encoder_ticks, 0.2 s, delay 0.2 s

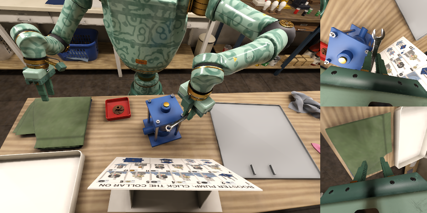R joints 22 35 -8 122 160 142 -134, 445 -315 172, 34 -2 -94, 91 25 33, 38. L joints 93 50 -92 105 121 -105 43, 459 243 214, 0 0 -100, 71 70 0, 13. Torso joints 389. Base. Camera 770 148 660, -59 -2 -81, -14 99 8
2299,2443,1951,3439,3866,3658,521,38,3105,2621,996,3247,3425,858,2534,13,389,0,0,2048

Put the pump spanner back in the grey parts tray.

2299,2444,1951,3439,3865,3659,521,38,3033,2760,977,3256,3327,951,2605,0,389,0,0,2048
